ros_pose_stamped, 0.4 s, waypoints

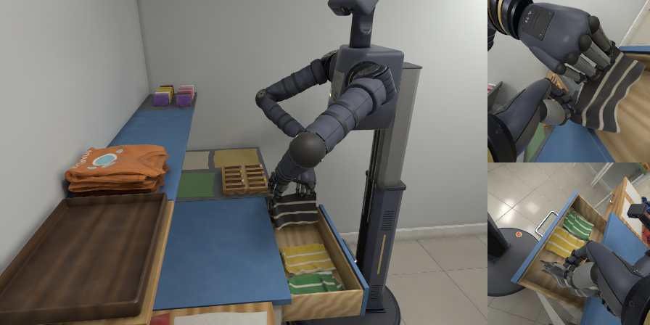R 207 27 877, 1 -24 -97, -3 97 -24, 0, tips 16 43 122, 22 58 125, 4 58 124, -13 55 122, -27 55 109. L 329 35 875, 25 -26 -93, 28 94 -18, 0, tips 16 -42 123, 22 -56 126, 4 -54 125, -13 -49 122, -27 -51 109. Base. Camera 468 1232 1556, 0 -91 -41, -100 1 -2
right_pose: {position: {x: 0.2069, y: 0.0267, z: 0.8766}, orientation: {x: -0.017, y: 0.992, z: -0.121, w: 0.004}}
right_gripper: {position: 0.0000}
right_thumb: {thumb_x: 0.0164, thumb_y: 0.0428, thumb_z: 0.1221}
right_index: {index_x: 0.0219, index_y: 0.0577, index_z: 0.1249}
right_middle: {middle_x: 0.0041, middle_y: 0.0579, middle_z: 0.1240}
right_ring: {ring_x: -0.0131, ring_y: 0.0550, ring_z: 0.1220}
right_little: {little_x: -0.0272, little_y: 0.0555, little_z: 0.1093}
left_pose: {position: {x: 0.3295, y: 0.0354, z: 0.8754}, orientation: {x: 0.129, y: 0.975, z: -0.112, w: 0.144}}
left_gripper: {position: 0.0000}
left_thumb: {thumb_x: 0.0163, thumb_y: -0.0420, thumb_z: 0.1235}
left_index: {index_x: 0.0219, index_y: -0.0559, index_z: 0.1260}
left_middle: {middle_x: 0.0036, middle_y: -0.0543, middle_z: 0.1252}
left_ring: {ring_x: -0.0128, ring_y: -0.0495, ring_z: 0.1215}
left_little: {little_x: -0.0271, little_y: -0.0513, little_z: 0.1095}
base: {forward: 0.0000, left: 0.0000, turn_left: 0.000}

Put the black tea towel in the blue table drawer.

right_pose: {position: {x: 0.2049, y: 0.0102, z: 0.8545}, orientation: {x: -0.016, y: 0.989, z: -0.150, w: 0.008}}
right_thumb: {thumb_x: 0.0185, thumb_y: 0.0667, thumb_z: 0.1098}
right_index: {index_x: 0.0201, index_y: 0.0419, index_z: 0.1184}
right_middle: {middle_x: 0.0047, middle_y: 0.0513, middle_z: 0.1210}
right_ring: {ring_x: -0.0127, ring_y: 0.0542, ring_z: 0.1220}
right_little: {little_x: -0.0272, little_y: 0.0554, little_z: 0.1093}
left_pose: {position: {x: 0.3274, y: 0.0189, z: 0.8531}, orientation: {x: 0.134, y: 0.968, z: -0.137, w: 0.165}}
left_thumb: {thumb_x: 0.0163, thumb_y: -0.0549, thumb_z: 0.1185}
left_index: {index_x: 0.0208, index_y: -0.0465, index_z: 0.1227}
left_middle: {middle_x: 0.0042, middle_y: -0.0512, middle_z: 0.1239}
left_ring: {ring_x: -0.0128, ring_y: -0.0502, ring_z: 0.1215}
